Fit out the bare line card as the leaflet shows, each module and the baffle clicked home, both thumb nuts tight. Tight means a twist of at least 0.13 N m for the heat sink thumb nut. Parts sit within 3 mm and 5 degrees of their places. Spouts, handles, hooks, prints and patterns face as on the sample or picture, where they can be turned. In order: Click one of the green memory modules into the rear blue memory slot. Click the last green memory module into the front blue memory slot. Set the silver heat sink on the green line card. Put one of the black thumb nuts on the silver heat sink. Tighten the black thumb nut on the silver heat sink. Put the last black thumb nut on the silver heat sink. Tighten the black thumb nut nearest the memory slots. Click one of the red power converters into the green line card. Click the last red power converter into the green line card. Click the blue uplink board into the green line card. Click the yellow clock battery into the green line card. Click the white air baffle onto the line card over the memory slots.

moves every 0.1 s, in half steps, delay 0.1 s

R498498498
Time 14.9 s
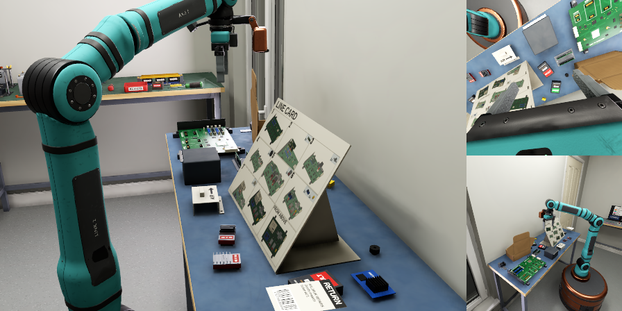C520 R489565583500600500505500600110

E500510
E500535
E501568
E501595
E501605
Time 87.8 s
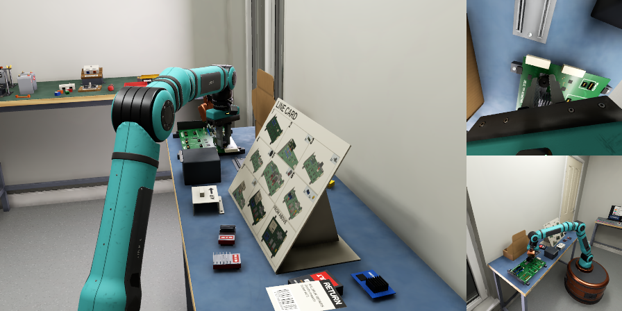C520 R486633635500600501416500445020

R499498497500648500500
R498498498500648500500
R498498498500648500500
R499498498500648500500
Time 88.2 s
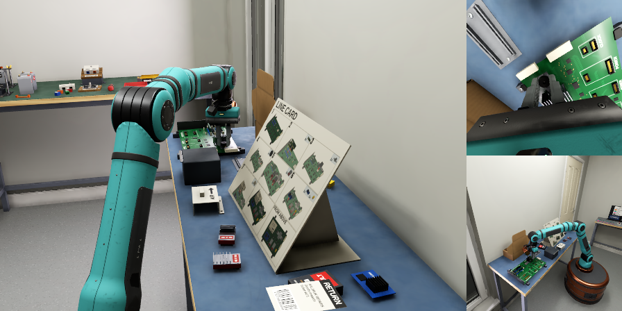C520 R486633635500600500403500525020

R499498498500648500500
R499498498500648500500
R500498497500648500500
R499498497500650500500
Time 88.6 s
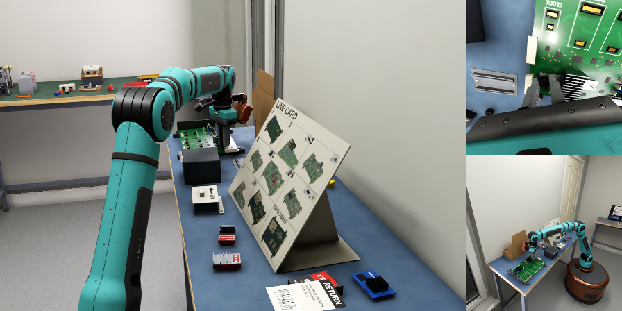C520 R486633635500600500453500588020

R499498498500650500500
R498498498500650500500
R500498498500648500500
R499498498500648500500
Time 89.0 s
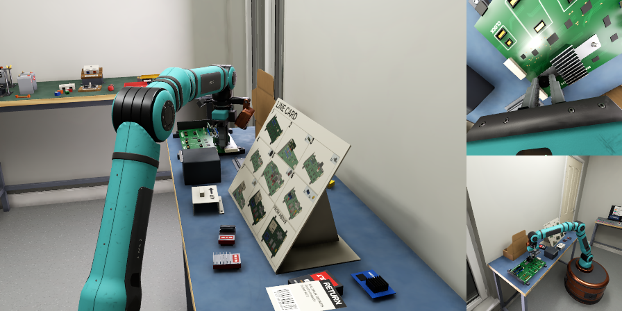C520 R486633635500600500534500594020

R499498498500640500500
R500498497500602500500
R499498497500558500500
hold
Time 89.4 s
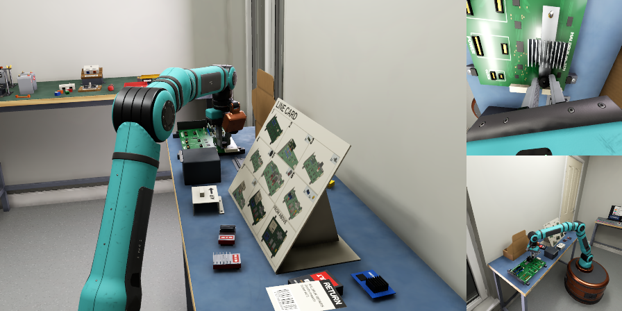C520 R486633635500600500590500544020

hold
hold
hold
R499496497500488500510
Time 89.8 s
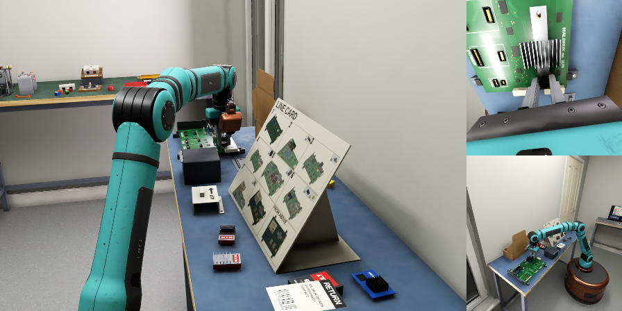C520 R486633635500600500594501534020

R499496497500470500509
R499496497500432500500
R498498499500396500500
R498498499501370498500
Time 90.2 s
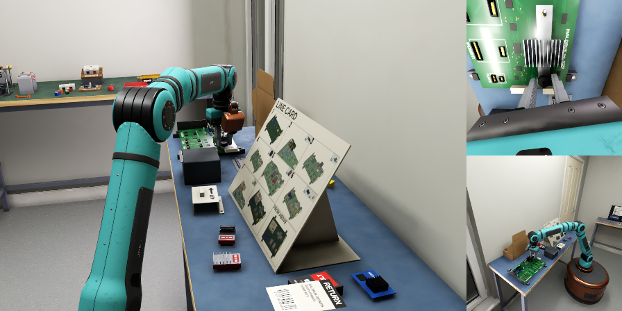C520 R486633634500600500588501547029

R498498499501358498500
R497496497501354499500
R496496498500352500500
R497496499500352500500
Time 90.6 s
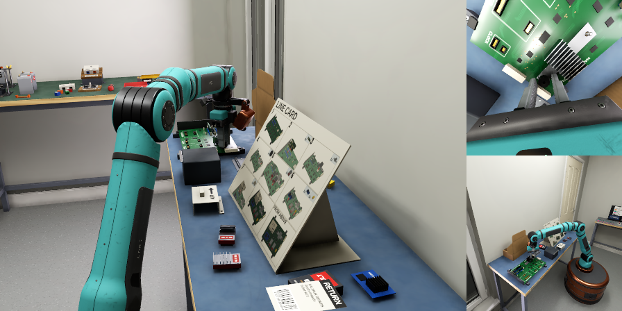C520 R486633634500600500532500595029

R498496498500352500500
R498496498500354500500
R499496498500354500500
R498498499502354501500
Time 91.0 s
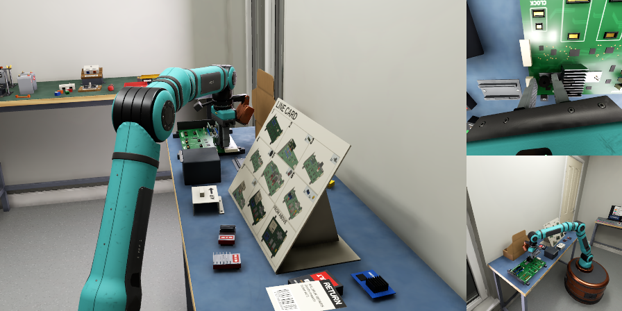C520 R486633634500600500452501588029

R498498499502354501500
R499498498501354502500
R498496496500352500500
R498496499500352500500
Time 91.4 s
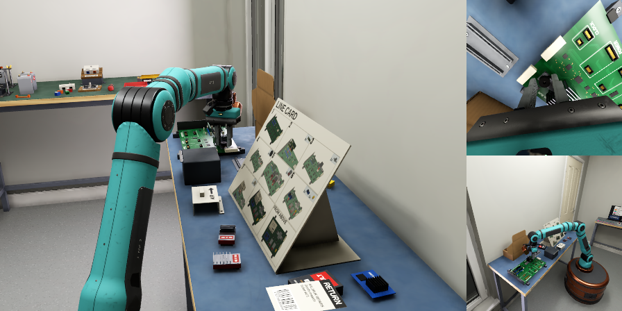C520 R486633635500600500403500525029

R498496498500352500500
R498496498500354500500
R499498497500354500500
R498498499500354500500
